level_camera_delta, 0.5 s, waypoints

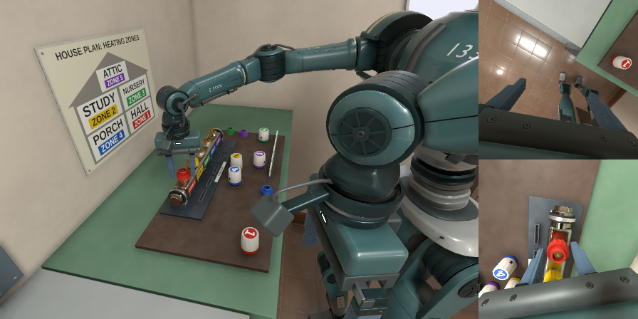R -159 413 571, 0 100 0, -99 0 -16, 45. L 106 285 174, 0 100 0, -7 0 100, 110. Base. Camera 520, 0 54 84, 100 0 0

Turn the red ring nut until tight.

R500500500500369500500 B500500500
